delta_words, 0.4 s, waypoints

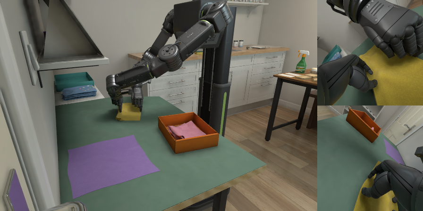R -106 423 1025, 0 100 1, 15 1 -99, 18, tips 13 18 104, 13 60 106, 5 36 62, -8 34 56, -18 32 50. L -214 423 1014, 0 100 3, 11 3 -99, 8, tips 13 -24 104, 13 -53 104, 5 -37 57, -8 -33 51, -18 -33 46. Base. Camera 435, 0 37 93, 100 1 0

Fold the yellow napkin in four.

R left 2 up 3 tipaway 0 open 1t500500500i499504500m500500499r500500501l500500500 L up 6 near 1 tipaway 0 open 13t499508501i499490501m500500505r500500505l500500503 B500500500
